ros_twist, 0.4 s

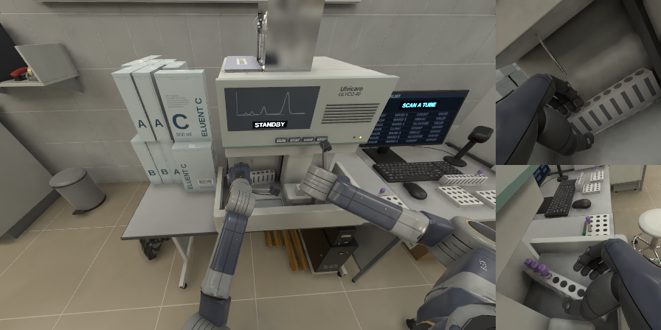R 538 -316 145, 72 -5 -69, -16 -98 -9, 43, tips 16 18 125, 21 76 125, 4 76 125, -12 77 122, -27 79 109. L 616 -30 102, 55 -7 -83, -84 -5 -55, 43, tips 15 -18 125, 21 -75 126, 4 -76 125, -12 -76 122, -27 -78 109. Camera 118 -7 574, 78 -5 -63, -7 -100 0

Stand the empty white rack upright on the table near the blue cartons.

right_twist: {linear: {x: 0.035, y: -0.014, z: -0.044}, angular: {x: 0.00, y: 0.00, z: -0.13}}
right_gripper: {position: 0.041}
right_thumb: {thumb_x: -0.002, thumb_y: 0.003, thumb_z: 0.000}
right_index: {index_x: 0.000, index_y: -0.005, index_z: 0.000}
right_middle: {middle_x: 0.000, middle_y: -0.005, middle_z: 0.001}
right_ring: {ring_x: 0.000, ring_y: -0.005, ring_z: 0.000}
right_little: {little_x: 0.000, little_y: -0.006, little_z: 0.000}
left_twist: {linear: {x: 0.017, y: 0.001, z: 0.038}, angular: {x: -0.01, y: 0.07, z: 0.02}}
left_gripper: {position: 0.038}
left_thumb: {thumb_x: 0.000, thumb_y: 0.000, thumb_z: 0.000}
left_index: {index_x: 0.000, index_y: 0.000, index_z: 0.000}
left_middle: {middle_x: 0.000, middle_y: 0.000, middle_z: 0.000}
left_ring: {ring_x: 0.000, ring_y: 0.000, ring_z: 0.000}
left_little: {little_x: 0.000, little_y: 0.000, little_z: 0.000}
